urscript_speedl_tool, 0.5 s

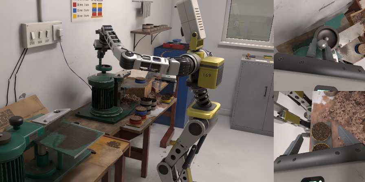R 264 651 2140, -14 77 -63, -98 0 22, 100. L -217 363 1878, -23 84 48, 90 0 43, 17. Base. Camera 1518, 2 30 95, 100 -5 0

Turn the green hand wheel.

speedl(in_tool([-0.001, -0.001, 0.000, 0.00, 0.00, 0.00]), a=5) # right
rq_move(22) # right
speedl(in_tool([0.023, 0.122, 0.015, 0.00, 0.00, 0.00]), a=5) # left
rq_move(234) # left
set_base([-0.001, -0.001, -0.003])
